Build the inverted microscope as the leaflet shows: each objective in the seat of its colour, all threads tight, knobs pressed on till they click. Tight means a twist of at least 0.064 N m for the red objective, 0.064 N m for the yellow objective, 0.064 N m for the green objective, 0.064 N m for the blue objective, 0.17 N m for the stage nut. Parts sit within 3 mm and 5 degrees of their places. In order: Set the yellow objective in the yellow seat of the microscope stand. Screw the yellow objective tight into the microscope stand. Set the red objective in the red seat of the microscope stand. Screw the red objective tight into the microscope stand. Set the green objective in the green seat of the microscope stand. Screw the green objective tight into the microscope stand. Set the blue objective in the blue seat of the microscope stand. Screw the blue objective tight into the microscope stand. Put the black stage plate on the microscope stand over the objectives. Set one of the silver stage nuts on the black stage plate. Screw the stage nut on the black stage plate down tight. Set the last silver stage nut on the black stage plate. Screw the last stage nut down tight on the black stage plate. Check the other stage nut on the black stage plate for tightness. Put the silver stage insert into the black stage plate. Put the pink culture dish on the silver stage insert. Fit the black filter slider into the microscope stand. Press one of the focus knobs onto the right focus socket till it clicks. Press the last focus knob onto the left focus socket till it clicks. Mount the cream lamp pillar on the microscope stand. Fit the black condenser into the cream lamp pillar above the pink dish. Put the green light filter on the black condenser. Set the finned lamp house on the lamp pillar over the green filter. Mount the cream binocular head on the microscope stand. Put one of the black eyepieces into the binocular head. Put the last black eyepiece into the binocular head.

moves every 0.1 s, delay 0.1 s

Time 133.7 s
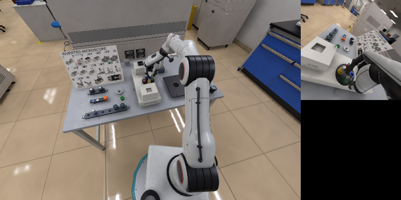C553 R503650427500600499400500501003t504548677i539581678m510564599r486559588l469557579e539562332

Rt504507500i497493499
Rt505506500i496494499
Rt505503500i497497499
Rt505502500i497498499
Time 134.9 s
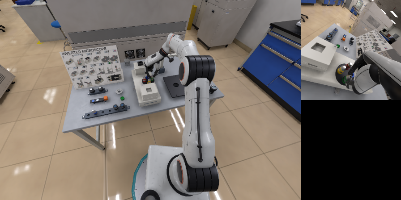C553 R503650427500600499400500501008t519545676i523584678m510564599r486559588l469557579e539562332

Rt502497500i499504500
Rt500497500i501504500
Rt495499500i506502500
Rt488503500i512498500
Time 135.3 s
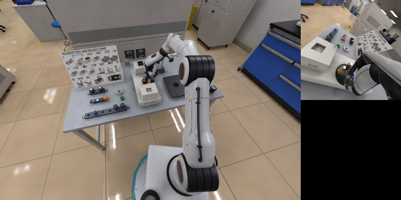C553 R503650427500600499400500501013t519542676i525588678m510564599r486559588l469557579e539562332

Rt485507500i514494500
Rt489509500i511492500
Rt496508499i504493499
Rt502507500i498493499
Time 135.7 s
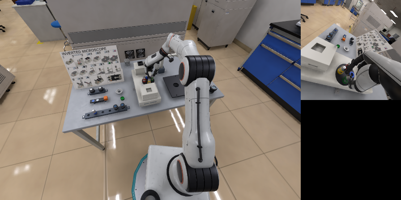C553 R503650427500600499400500501000t504550676i540580678m510564599r486559588l469557579e539562332

Rt505506500i496494499
Rt505504500i496496499
Rt505502500i497497499
Rt506501500i496498499
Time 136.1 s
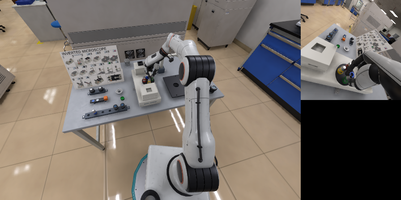C553 R503650427500600499400500501000t506552677i536578678m510564599r486559588l469557579e539562332

Rt507501499i495499499
Rt508500499i494499499
Rt510501499i494499498
R501499499t510502499i494498498
